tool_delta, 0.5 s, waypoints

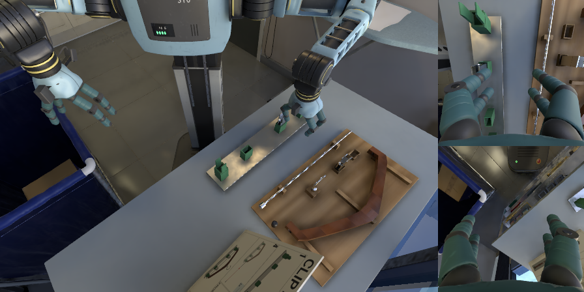R -347 408 377, 0 100 0, 100 0 -8, 112, tips 19 -66 131, 19 66 131, -19 66 131, -19 -66 131. L 231 550 458, 16 98 13, 64 0 -77, 66, tips 19 42 131, 19 -40 131, -19 -39 131, -19 39 131. Base. Camera 682, -3 83 56, 100 4 0

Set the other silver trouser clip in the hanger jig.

R499500500 L513638504500479504504t500502500i500498500m500497500r500503500 B500500500
